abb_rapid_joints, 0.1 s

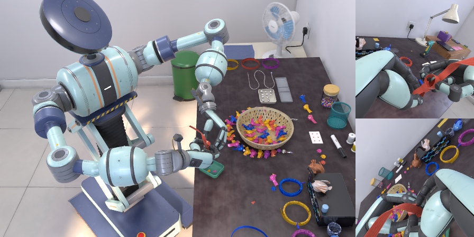R joints 92 21 -87 70 -42 48 -136, 595 96 266, -56 79 -27, 80 43 -41, 9, tips 18 29 106, 18 62 108, 6 44 64, -10 42 58. L joints -61 128 57 120 34 -32 148, 593 106 239, 28 -78 -56, -94 -34 0, 7, tips 15 -38 125, 21 -58 126, 4 -61 125, -12 -52 122. Torso joints 286. Camera 1206 -488 1133, -60 46 -66, 66 75 -8
T_ROB_R: MoveAbsJ [91.7,21.3,-87.4,70.2,-42.2,48.0,-135.8], vmax, fine, tool0;
T_ROB_R: g_MoveTo 9.4;
T_ROB_R: Set_thumb [18.0,28.6,106.3];
T_ROB_R: Set_index [18.1,61.8,108.0];
T_ROB_R: Set_middle [6.0,44.2,64.4];
T_ROB_R: Set_ring [-9.9,42.1,57.8];
T_ROB_L: MoveAbsJ [-60.9,128.0,57.1,120.2,33.5,-32.5,147.7], vmax, fine, tool0;
T_ROB_L: g_MoveTo 6.8;
T_ROB_L: Set_thumb [15.3,-37.9,124.9];
T_ROB_L: Set_index [21.0,-58.4,125.8];
T_ROB_L: Set_middle [4.1,-61.0,125.1];
T_ROB_L: Set_ring [-12.4,-51.9,121.8];
Set_torso [285.7];

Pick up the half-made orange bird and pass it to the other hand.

T_ROB_R: g_MoveTo 0.0;
T_ROB_R: Set_thumb [17.4,30.2,105.2];
T_ROB_R: Set_index [19.1,56.0,105.3];
T_ROB_R: Set_middle [6.1,44.3,64.5];
T_ROB_R: Set_ring [-9.9,42.1,57.7];
T_ROB_L: g_MoveTo 0.0;
T_ROB_L: Set_thumb [15.3,-43.3,121.9];
T_ROB_L: Set_index [21.0,-51.3,123.8];
T_ROB_L: Set_middle [4.1,-58.8,124.1];
T_ROB_L: Set_ring [-12.4,-52.7,121.8];
